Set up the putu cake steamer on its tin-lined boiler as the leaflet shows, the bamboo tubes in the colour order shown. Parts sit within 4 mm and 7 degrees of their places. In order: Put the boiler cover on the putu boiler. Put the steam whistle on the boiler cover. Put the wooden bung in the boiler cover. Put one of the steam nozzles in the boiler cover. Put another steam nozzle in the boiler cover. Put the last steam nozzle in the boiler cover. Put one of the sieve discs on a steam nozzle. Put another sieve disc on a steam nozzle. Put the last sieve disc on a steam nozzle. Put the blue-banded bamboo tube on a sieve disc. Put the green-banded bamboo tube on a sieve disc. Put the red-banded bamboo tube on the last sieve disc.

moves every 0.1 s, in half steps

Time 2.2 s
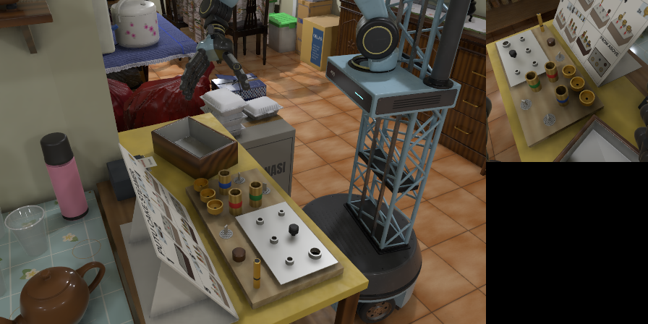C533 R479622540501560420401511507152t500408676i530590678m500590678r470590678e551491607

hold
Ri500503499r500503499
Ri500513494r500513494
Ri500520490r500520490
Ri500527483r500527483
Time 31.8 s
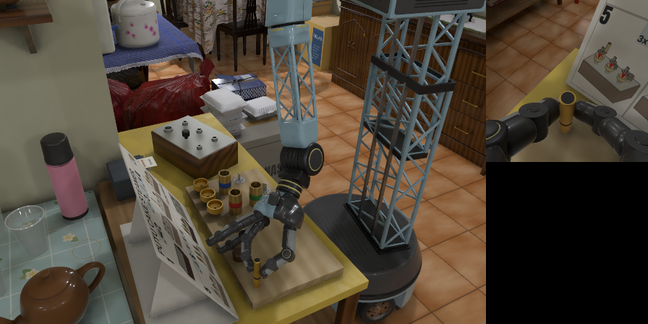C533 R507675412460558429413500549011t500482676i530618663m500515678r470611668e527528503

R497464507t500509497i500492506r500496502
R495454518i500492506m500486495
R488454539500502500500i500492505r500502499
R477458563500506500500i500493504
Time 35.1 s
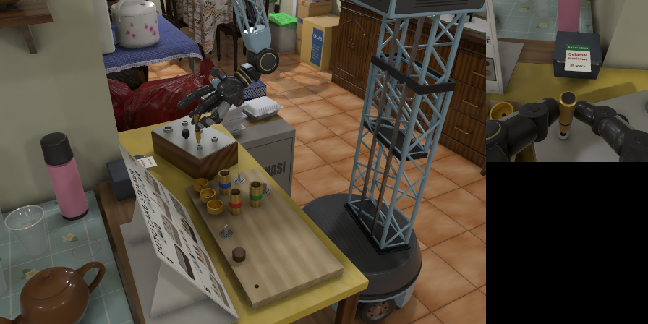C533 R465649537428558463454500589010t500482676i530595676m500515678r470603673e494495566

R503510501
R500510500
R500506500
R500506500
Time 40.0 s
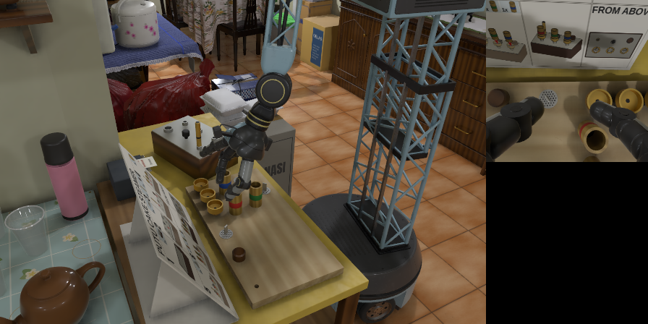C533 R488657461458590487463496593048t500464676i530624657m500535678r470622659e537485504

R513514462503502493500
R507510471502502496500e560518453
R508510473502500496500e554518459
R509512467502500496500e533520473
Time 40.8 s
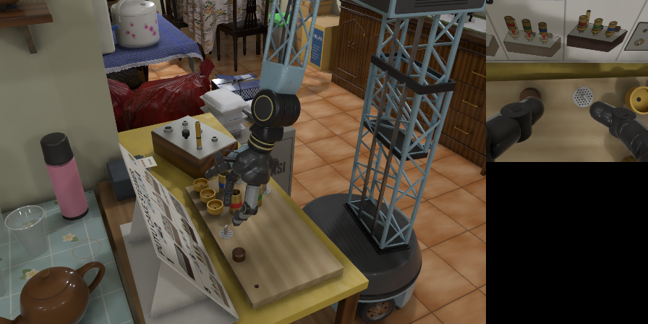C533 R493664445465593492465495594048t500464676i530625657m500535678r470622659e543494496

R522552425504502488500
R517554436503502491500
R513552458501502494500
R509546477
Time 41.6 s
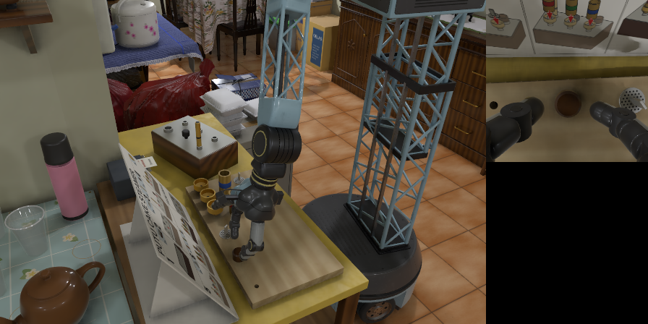C533 R496678433471596494466496594048t500464676i530625657m500535678r470622659e534515498

R498510504
R496520505500502500500
R496528505
R498526501e504524495
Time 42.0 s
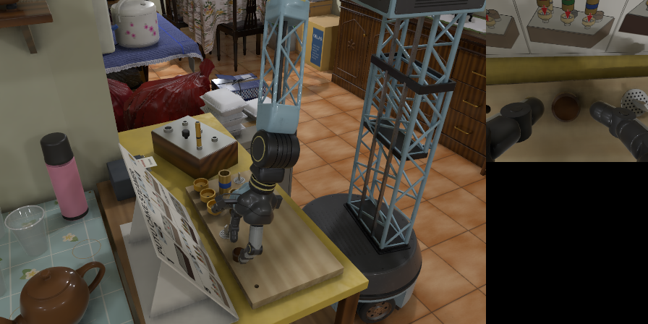C533 R496682434471596494467496594048t500464676i530625657m500535678r470622659e533518498

R501522502e506520494
R500516500e506516494
R498508501
hold
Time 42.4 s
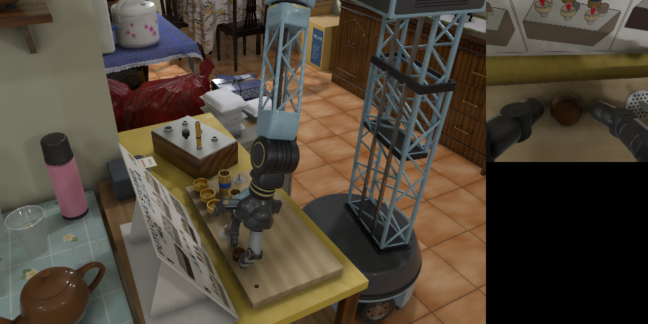C533 R496685434471596494467496594048t500464676i530625657m500535678r470622659e534522498

hold
hold
Rt500504500m500496500r500502498
Rt500505500m500495500
Rt500505500m500495500
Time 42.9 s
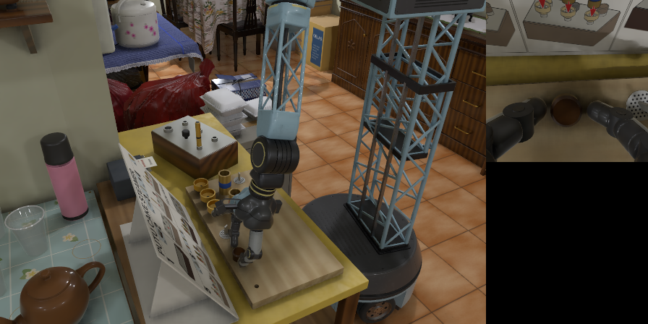C533 R496685434471596494467496594041t500467676i530625657m500531678r470621660e534521498

Rt500505500m500495500r500503497
Rt500505500m500495500
Rt500505500m500495500
Rt500505500m500495500
Rt500501499m500498499
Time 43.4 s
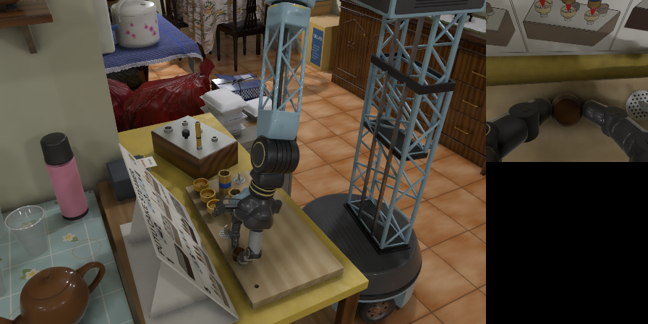C533 R496685434471596494467496594031t500472676i530624657m500526678r470621661e534521498

Rt500504499i500497502m500493498r500502498
Rt500507498i500493506m500488496r500498502
R500492500t500508497i500492506m500486495r500494505
R500478500t500509497i500492506r500493506
R499460503i500492506r500492506
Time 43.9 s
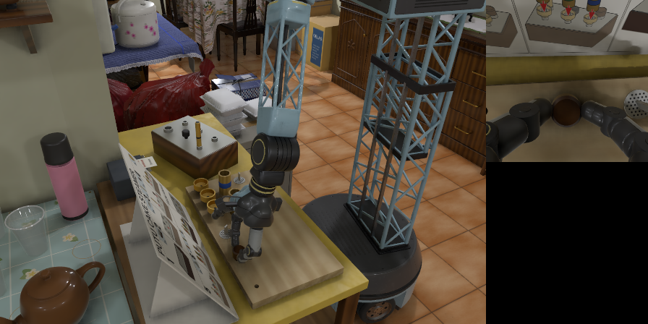C533 R496682434471596494467496594028t500473675i530615664m500525678r470614666e534520498

R499444506500502500500i500492505m500487496r500494504
R493430514500504500500i500492505r500495503
R486418529502506499500i500492505r500496503e490420521
R476418550502510499500i500492505r500494503
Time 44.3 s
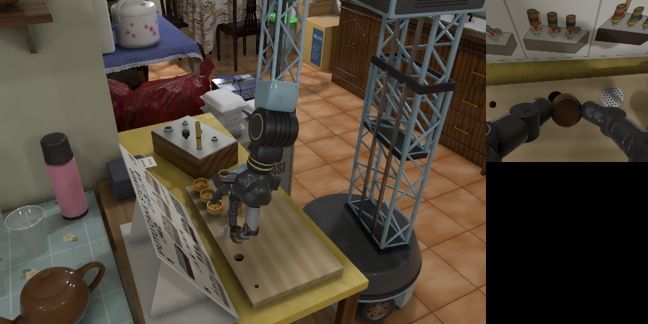C533 R494667438471596495470496595028t500473675i530605671m500525678r470608670e533506500

R468424567502512499500i500492505r500496502
R460440584502514499500i500492504r500500499
R454454593502514499500
R453466599502516499500e479448541
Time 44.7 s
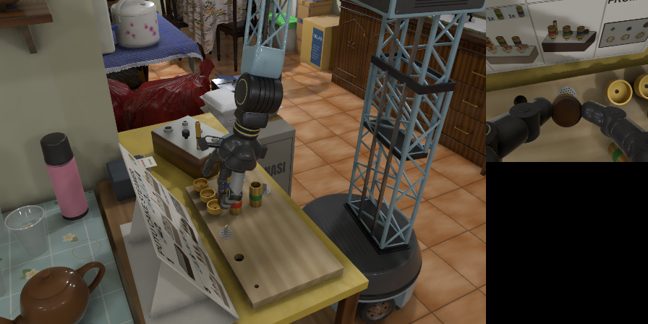C533 R486656456471596498480496598028t500473675i530596675m500525678r470601675e529490509

R453470599500518500500i500498501
R452474600500518500500
R452476600502518499500
R452476600502520499500
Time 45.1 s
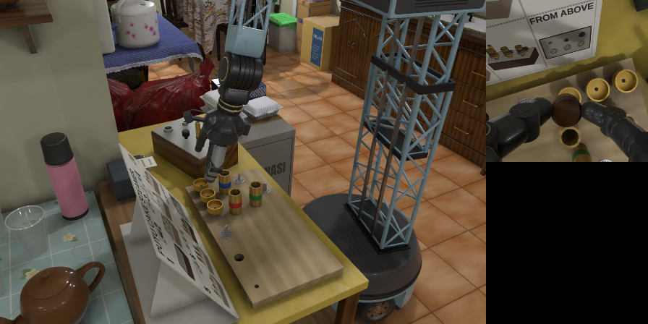C533 R476650476471596502493496600028t500473675i530595676m500525678r470601674e525481517

R452476600502520499500e478468546
R454476601502520499500
R452474600500520500500
R452476600500520500500
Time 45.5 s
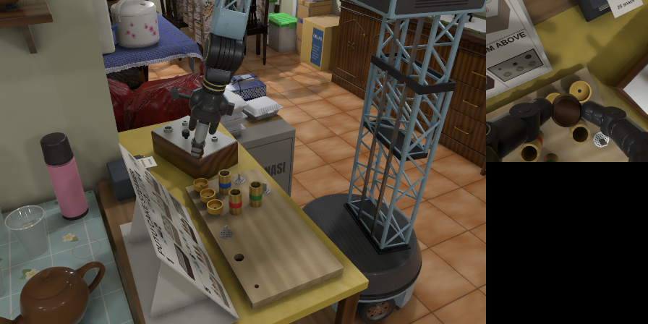C533 R466645497471596506507496600028t500473675i530595676m500525678r470601674e520474527

R452476600502520499500
R452476600502520499500
R452476600500520500500e476478557
R452476600500520500500
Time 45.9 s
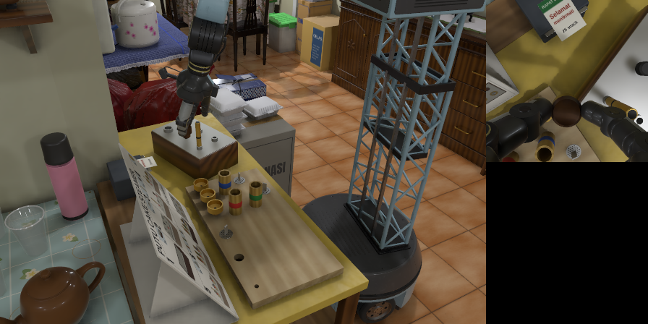C533 R456640518473596510521496598028t500473675i530595676m500525678r470601674e514470540

R452474597502520499500
R452476600503520501500
R450476601501518502500
R453480602500518500500e479488569
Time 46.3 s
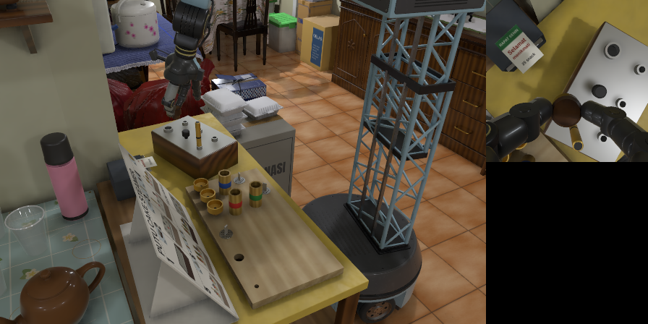C533 R446635539474596514535496594028t500473675i530595676m500525678r470601674e509466554

R453486602500516500500
R453506599500516500500
R456532592500514500500
R464558575500512500500
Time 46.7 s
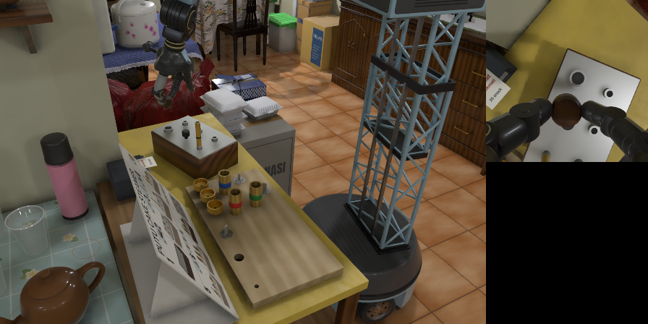C533 R437638559476596517545495589028t500473675i530595676m500525678r470601674e504468568

R472576552500510500500
R484580530500510500500e474568483
R494572516501508502500e483560471
R498554504e489546473
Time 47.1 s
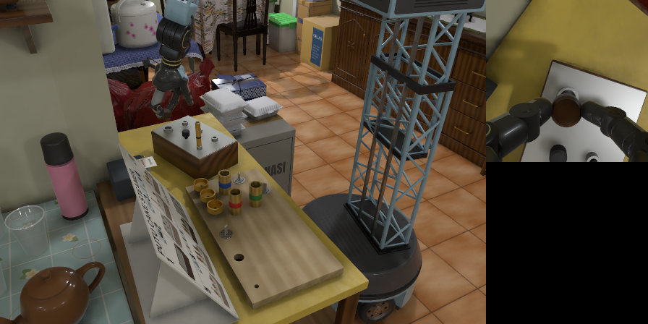C533 R434654565478596518550495586028t500473675i530595676m500525678r470601674e497482568

R501540502e494532480
R500524500e497520485
Re501508490
hold
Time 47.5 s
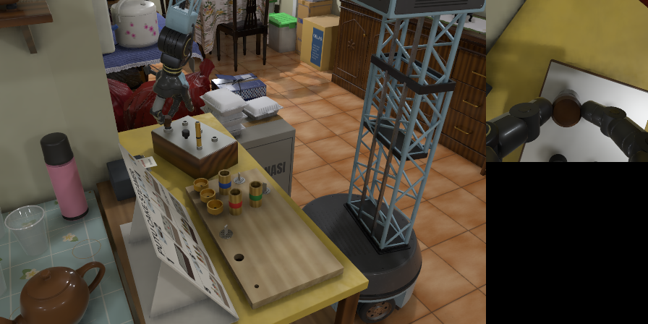C533 R434658565477596518550495586028t500473675i530595676m500525678r470601674e496487566

hold
hold
R501504502
R503508505
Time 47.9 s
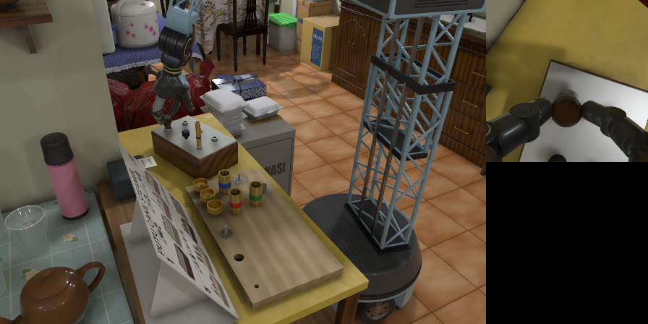C533 R434659565477596518550495586028t500473675i530595676m500525678r470601674e496487566

R502508506
R501506504
R501504502
R501504502
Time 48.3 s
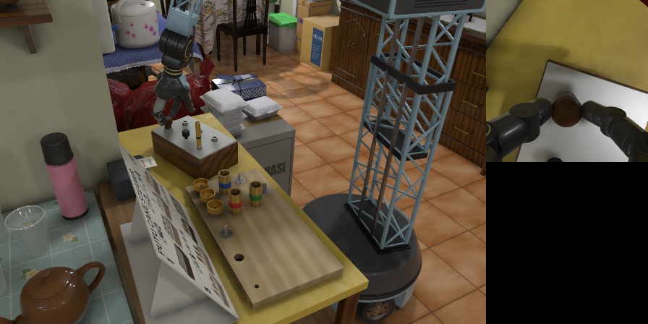C533 R434660566477596518550495586028t500473675i530595676m500525678r470601674e496488565

R500506500
R500508500
R500510500
R500508500
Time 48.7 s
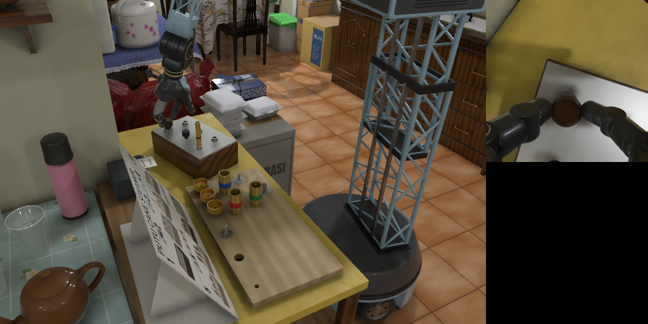C533 R434662566477596518550495586028t500473675i530595676m500525678r470601674e496489565

R500508500
R500510500
R500510500
R500510500
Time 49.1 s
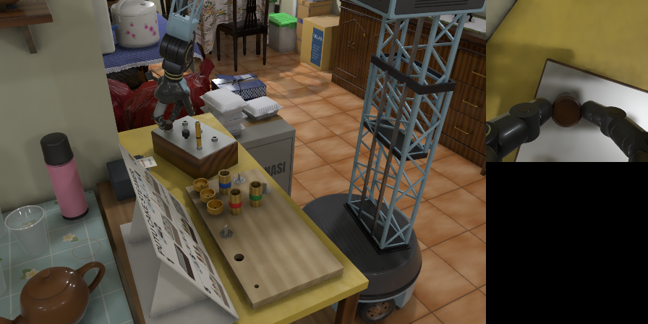C533 R434664566477596518550495586028t500473675i530595676m500525678r470601674e495491564

hold
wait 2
Rt500504499m500493498r500503498
Rt500501500m500499500r500501500
Rt500499500m500501500
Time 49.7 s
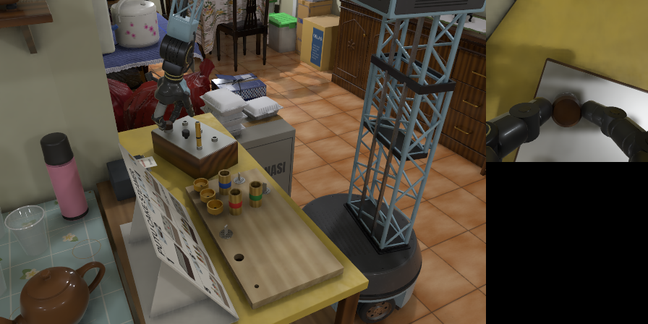C533 R434664566477596518550495586030t500472676i530595676m500525678r470601675e495492564

Rr500501499
Rt500499500m500501500
Rt500499500i500502499m500501500
Rt500494500i500507497m500505500r500506497
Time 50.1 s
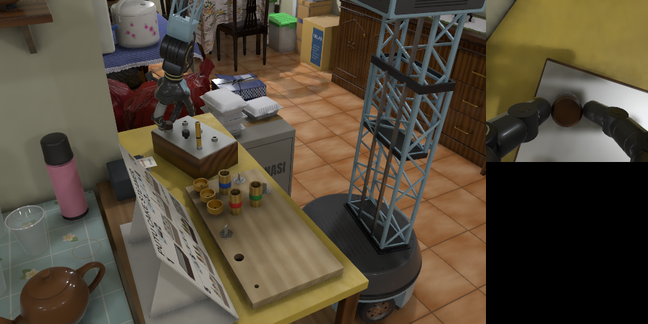C533 R434664566477596518550495586033t500471676i530596676m500527678r470602674e495492564

Rt500493500i500517491m500505500r500514491
Rt500495500i500517490r500517488
Rt500498500i500518487m500502500r500513490
Ri500512491r500509492
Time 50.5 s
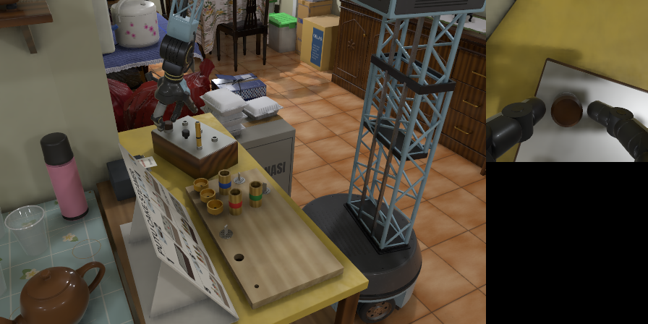C533 R434664566477596518550495586043t500465676i530617663m500532678r470617664e495492564

Ri500510492r500508493
Rr500509492
Rr500507494
hold
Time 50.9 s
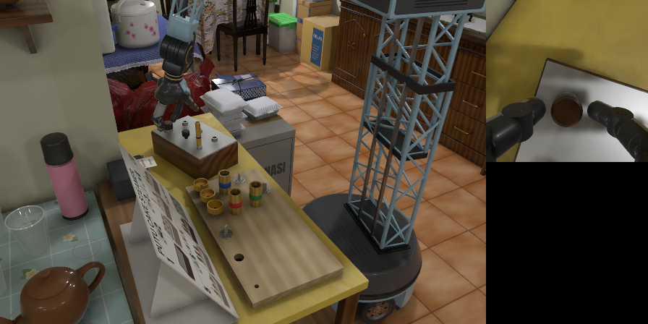C533 R434664566477596518550495586044t500465676i530624658m500532678r470623659e495492564

R500490500t500497500i500501499m500504500
R502474499t500493500m500507500
R505458487t500492500m500507500
R513446469500502500500m500505500
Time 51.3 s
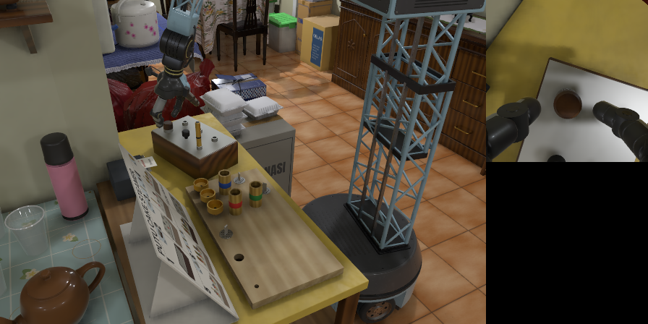C533 R435658565477596518550496586056t500459676i530624657m500539678r470625657e496488565

R522446447499504498500t500497500e523452480
R531452424497506499500e527456465
R537460412499506498500e527466458
R543468406499506498500
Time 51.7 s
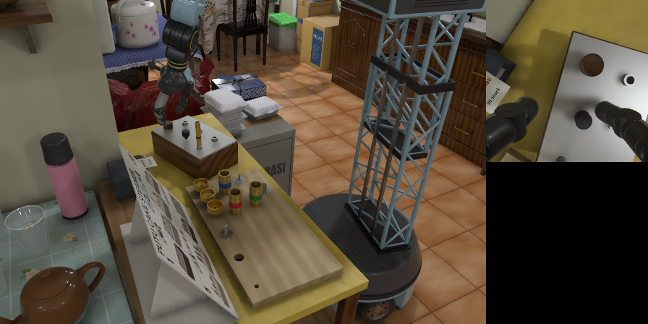C533 R442649549478596518554496584059t500458676i530625657m500540678r470625657e502479558

R545474405499508498500
R546478404497508499500
R549480404497508499500
R552480405497508499500e534484446
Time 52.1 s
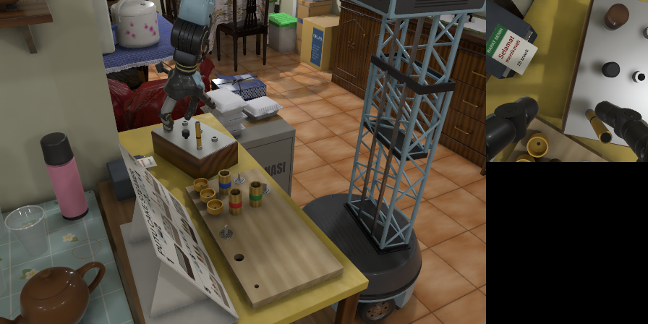C533 R451644529479596518559498581059t500458676i530625657m500540678r470625657e508474548

R553488407497508499500e531494443
R553504407497508499500e529506442
R550532416499508498500e520530441
R542558431499508498500e514552438
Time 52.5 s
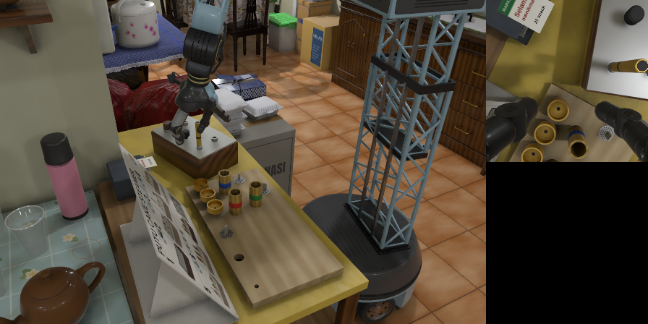C533 R462647511480596518563499577059t500458676i530625657m500540678r470625657e514476535

R534580446497508499500
R525592462497506499500
R516592477497504499500
R507584488498504501500
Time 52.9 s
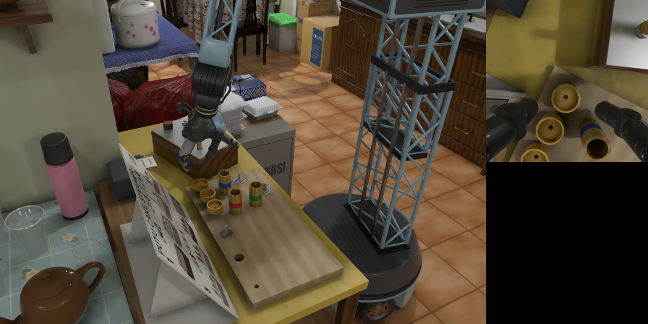C533 R466666503482597517567499574059t500458676i530625657m500540678r470625657e514491525

R504568495
R503552498
R500532500
hold
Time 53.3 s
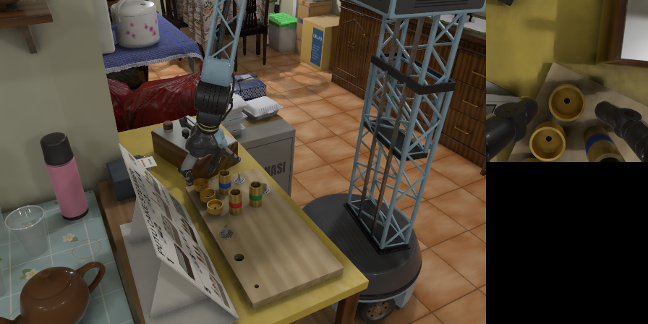C533 R467675503482597517568499574059t500458676i530625657m500540678r470625657e513502522

hold
hold
R500500500
R500506500e502504496
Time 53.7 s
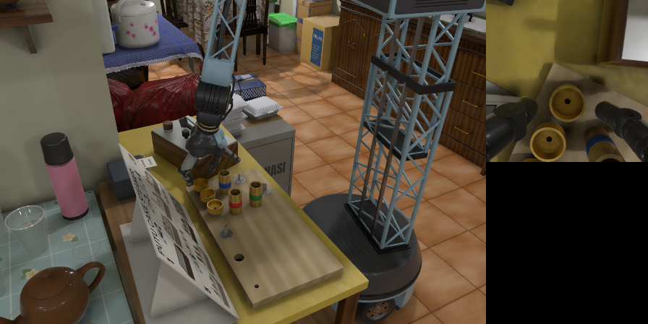C533 R467675503481597517567500574059t500458676i530625657m500540678r470625657e513502522

R501516502e501514494
R501524502e502522492
R501528502e500526493
R500526500e499522496
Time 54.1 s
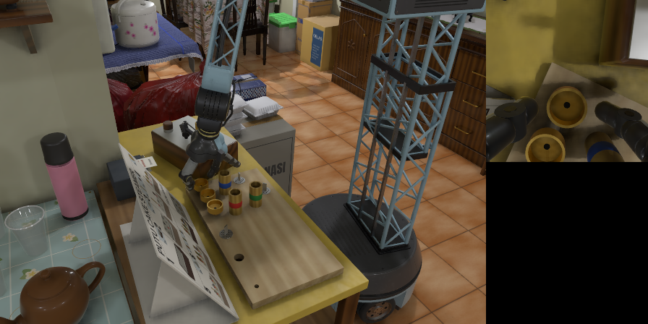C533 R467680503481597517567500574059t500458676i530625657m500540678r470625657e513506521

R501520502e501518494
R501514502
hold
hold
hold
